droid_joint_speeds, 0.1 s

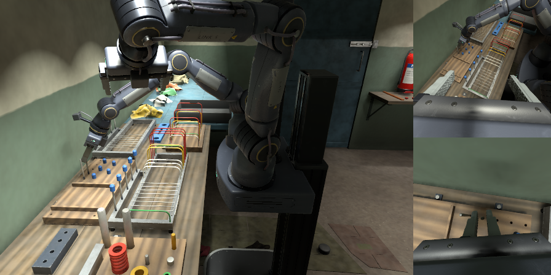R joints -26 66 -11 61 -22 32 21, 692 26 953, 49 12 -86, 24 -97 0, 16. L joints 26 -1 -10 76 33 104 -99, 363 350 1308, 28 -71 -64, -93 -37 0, 110. Torso joints 569. Base. Camera 180 951 1445, 4 -92 -39, -100 -4 0

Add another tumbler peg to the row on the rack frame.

[0.08, -0.02, 0.08, 0.01, 0.04, -0.01, -0.06, 1.00, 0.00, 0.00, 0.00, 0.00, 0.00, 0.00, 0.00, 0.00, 0.000, 0.000, 0.000, 0.00]
